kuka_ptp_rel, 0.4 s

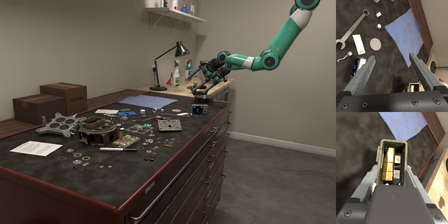R joints -3 22 58 4 -34 -47, 539 -166 107, 71 7 -70, 54 -70 47, 62. L joints -5 17 83 5 -52 -116, 531 133 186, 73 -14 -67, 56 -45 70, 80. Torso joints 627. Base. Camera 113 1592 406, 35 -90 -26, -93 -37 4

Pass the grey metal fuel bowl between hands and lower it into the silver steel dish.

R: PTP_REL {A1 5.75, A2 -2.30, A3 3.96, A4 1.36, A5 -3.03, A6 -1.28}
R: GRIP(51.8)
